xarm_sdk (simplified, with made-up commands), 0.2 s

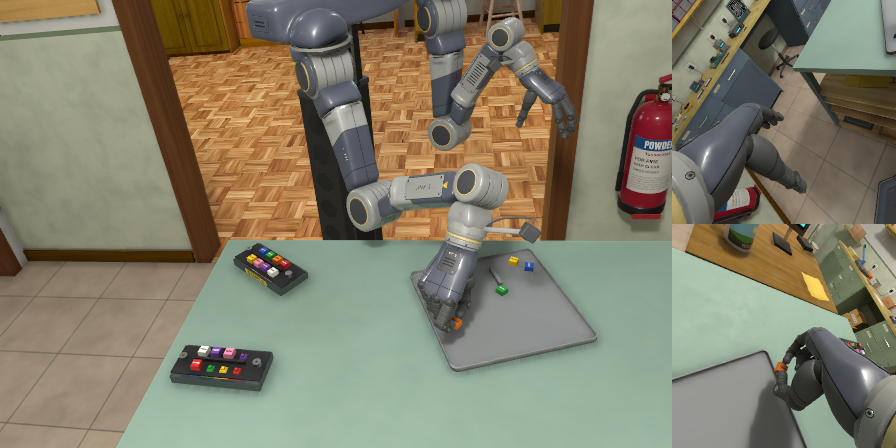R 528 -410 65, 0 0 -100, 4 -100 0, 5, tips 18 32 107, 18 59 108, 6 45 63, -10 42 56, -22 41 51. L 370 201 138, 0 0 -100, -100 0 0, 96, tips 15 12 123, 21 -106 124, 4 -106 125, -13 -107 122, -28 -104 102. Base. Camera 940 -1014 775, -62 56 -55, 72 68 -12
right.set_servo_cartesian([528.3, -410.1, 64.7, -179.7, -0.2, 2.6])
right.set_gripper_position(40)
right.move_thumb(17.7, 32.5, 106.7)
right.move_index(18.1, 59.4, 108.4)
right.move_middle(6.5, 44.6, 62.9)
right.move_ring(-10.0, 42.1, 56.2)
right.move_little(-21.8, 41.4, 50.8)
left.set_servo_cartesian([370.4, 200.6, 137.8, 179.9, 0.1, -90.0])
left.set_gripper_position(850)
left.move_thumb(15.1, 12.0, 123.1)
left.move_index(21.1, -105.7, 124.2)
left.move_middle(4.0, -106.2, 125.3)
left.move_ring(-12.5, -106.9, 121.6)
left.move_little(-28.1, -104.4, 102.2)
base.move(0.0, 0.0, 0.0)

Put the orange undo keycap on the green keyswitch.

right.set_servo_cartesian([483.1, -456.2, 64.6, -179.9, 0.1, 7.1])
right.set_gripper_position(0)
right.move_thumb(17.8, 38.8, 103.7)
right.move_index(19.4, 52.3, 104.9)
right.move_middle(6.5, 44.1, 63.5)
right.move_ring(-10.5, 41.6, 56.7)
right.move_little(-21.0, 40.7, 51.3)
left.set_servo_cartesian([370.5, 200.8, 137.8, 179.9, 0.2, -90.0])
base.move(0.0, 0.1, 0.0)
